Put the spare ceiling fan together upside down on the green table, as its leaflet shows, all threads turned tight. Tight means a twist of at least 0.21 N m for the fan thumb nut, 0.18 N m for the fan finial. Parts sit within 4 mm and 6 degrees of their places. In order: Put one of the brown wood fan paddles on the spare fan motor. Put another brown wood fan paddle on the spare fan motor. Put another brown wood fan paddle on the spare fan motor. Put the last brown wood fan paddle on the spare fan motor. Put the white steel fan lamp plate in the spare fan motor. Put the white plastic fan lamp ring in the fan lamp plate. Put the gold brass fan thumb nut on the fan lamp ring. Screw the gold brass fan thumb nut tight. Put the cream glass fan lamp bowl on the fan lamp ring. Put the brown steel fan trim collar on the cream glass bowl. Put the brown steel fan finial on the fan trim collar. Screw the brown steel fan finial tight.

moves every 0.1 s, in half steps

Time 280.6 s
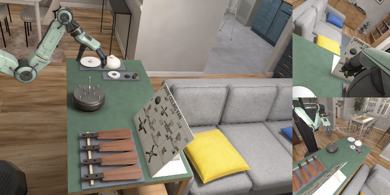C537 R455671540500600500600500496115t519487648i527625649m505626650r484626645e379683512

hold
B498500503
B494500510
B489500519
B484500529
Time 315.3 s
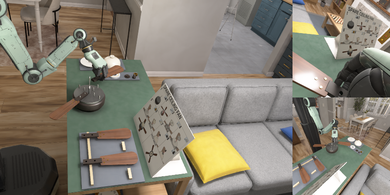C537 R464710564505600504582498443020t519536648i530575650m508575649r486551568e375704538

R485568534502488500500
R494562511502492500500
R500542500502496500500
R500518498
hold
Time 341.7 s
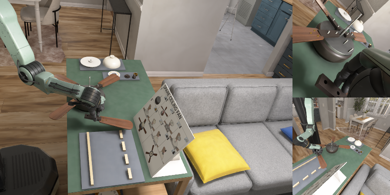C537 R470727494511599501501499600018t517536648i531574651m508573649r486551567e392677501

R499458592506536499500
R500466598506536499500
R499476602506536499500
R499486602506536499500
R499494602507536497500
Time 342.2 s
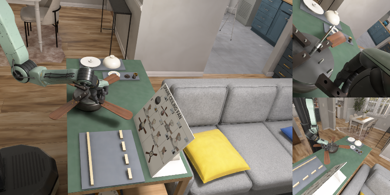C537 R470719521511599501535495594018t517537648i531574651m508573649r486552567e378684514

R498502598507534497500t508532488i496477491
R498510579505528497500
R499516555503520496500
R500514529502510498500
R500506510
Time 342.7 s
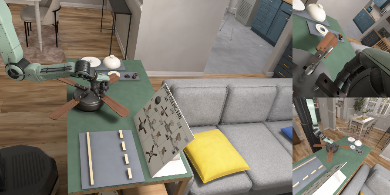C537 R470722539512599502555492583018t518536648i530574651m508572648r486552567e368687520

hold
R500500500
R500500500500500498500
R500502500502496492500
R498504500501492484500
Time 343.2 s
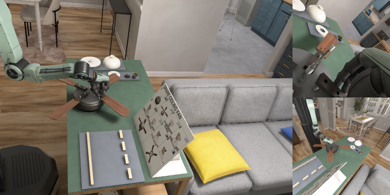C537 R470722540516599503553489584018t519536648i530574651m508572648r486552567e366687520

R498504500501494486500
hold
hold
R500502502498498498500
R498504502498496498500
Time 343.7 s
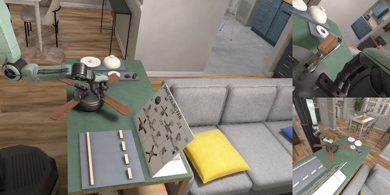C537 R470722540521598504550486586018t518536648i530574651m508572648r486552567e364688520

R498508502
R500512502
R500516502
R500520500
hold
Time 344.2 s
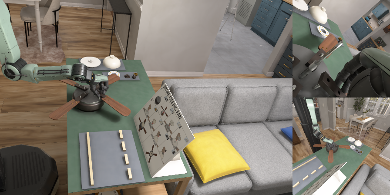C537 R470723540522597504549486586018t518536648i530574651m508573649r486552567e364688520

hold
R498514502
hold
hold
R500500500502500502500t510532488
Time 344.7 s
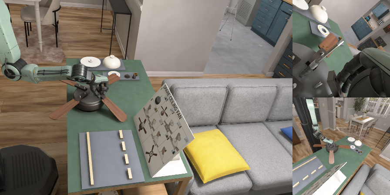C537 R470724539522598504549486586018t516537648i530573651m508573649r486552567e363688520

R505492497503500505500
R506488493503496505500
R503486484503492507500
R498490471501484504500
R494494460499476504500
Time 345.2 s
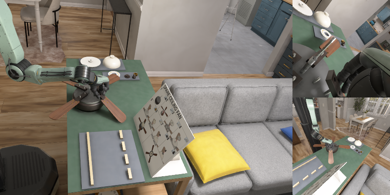C537 R470722535517598507541486590018t519536648i530574651m508572649r486552567e369687518

R491496453498470502500
R492498449498466502500
R493500447498466502500
R493502445496466499500
R493506445497466495500
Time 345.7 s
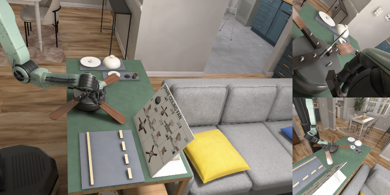C537 R468722521514598510511488599018t519536648i530574651m508572649r486552567e380683512

R493512445497466493500
R491516445498468489500
R491520447499468487500
R493524447499470485500
R495526448499472484500
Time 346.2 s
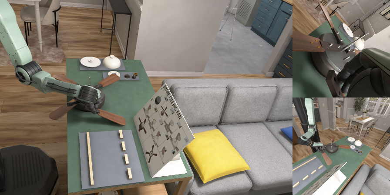C537 R466727506522596516479489597018t519536648i530574651m508572649r486552567e387680505

R494530450500474482500
R498530451502476482500
R500530453504476482500
R503530454504478482500
R505532458505480485500
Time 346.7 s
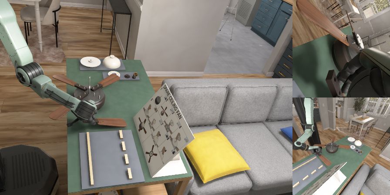C537 R466736493534590526456491589018t519536648i530574651m508572649r486552567e391676498

R506532460505482485500
R505526466505484487500
R506520473502486488500
R504516482502492490500
R502512490501496494500
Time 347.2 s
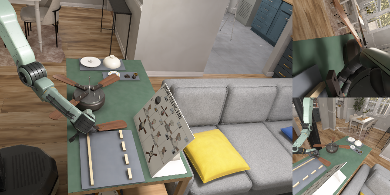C537 R468742487539585535445492583018t519536648i530574651m508572649r486552567e398670490

R501506494501498496500
hold
hold
hold
R498506500502500498500
R496512499503500495500t506532487
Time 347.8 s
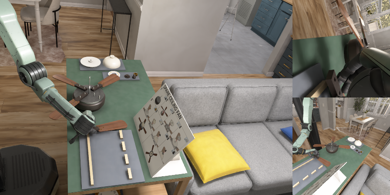C537 R468743486541584536444492582018t519536648i530574651m508572649r486552567e398669488

R496512499503500495500
R498508500503500496500
R500504498
R498502500500500498500
hold
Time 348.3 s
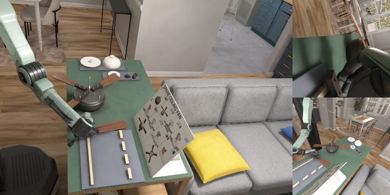C537 R468745486543582537443492582018t519536648i530574651m508572649r486552567e398669488

R500500500
hold
R500500500
Rt504525492i498483494m500491496
Rt501508498i499494498m500497499
